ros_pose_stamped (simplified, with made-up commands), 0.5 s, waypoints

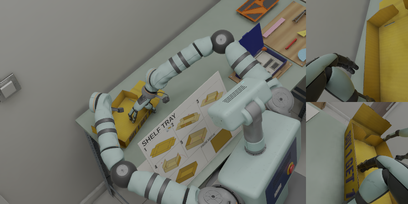R 571 -20 869, -12 -3 -99, 54 84 -9, 81, tips 14 -8 103, 18 90 104, 4 91 105. L 705 97 912, 1 22 -97, -76 64 14, 66, tips 13 0 104, 17 -79 105, 3 -78 105. Base. Camera -54 661 2340, 36 -43 -83, -82 -57 -6
right_pose: {position: {x: 0.5712, y: -0.0197, z: 0.8691}, orientation: {x: -0.283, y: -0.957, z: 0.030, w: 0.056}}
right_gripper: {position: 0.0806}
right_thumb: {thumb_x: 0.0138, thumb_y: -0.0078, thumb_z: 0.1030}
right_index: {index_x: 0.0176, index_y: 0.0902, index_z: 0.1038}
right_middle: {middle_x: 0.0038, middle_y: 0.0910, middle_z: 0.1050}
left_pose: {position: {x: 0.7052, y: 0.0968, z: 0.9123}, orientation: {x: -0.413, y: 0.904, z: 0.100, w: 0.051}}
left_gripper: {position: 0.0661}
left_thumb: {thumb_x: 0.0127, thumb_y: 0.0001, thumb_z: 0.1042}
left_index: {index_x: 0.0174, index_y: -0.0790, index_z: 0.1051}
left_middle: {middle_x: 0.0030, middle_y: -0.0783, middle_z: 0.1049}
base: {forward: 0.0000, left: 0.0000, turn_left: 0.000}

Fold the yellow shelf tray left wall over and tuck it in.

right_pose: {position: {x: 0.5692, y: -0.0217, z: 0.8581}, orientation: {x: -0.282, y: -0.956, z: 0.051, w: 0.067}}
right_thumb: {thumb_x: 0.0132, thumb_y: -0.0066, thumb_z: 0.1037}
right_index: {index_x: 0.0175, index_y: 0.0897, index_z: 0.1037}
right_middle: {middle_x: 0.0028, middle_y: 0.0850, middle_z: 0.1071}
left_pose: {position: {x: 0.7080, y: 0.0983, z: 0.9105}, orientation: {x: -0.413, y: 0.904, z: 0.100, w: 0.051}}
left_gripper: {position: 0.0657}
left_thumb: {thumb_x: 0.0127, thumb_y: 0.0000, thumb_z: 0.1042}
left_index: {index_x: 0.0175, index_y: -0.0786, index_z: 0.1052}
left_middle: {middle_x: 0.0030, middle_y: -0.0785, middle_z: 0.1049}
base: {forward: 0.0001, left: 0.0001, turn_left: 0.000}
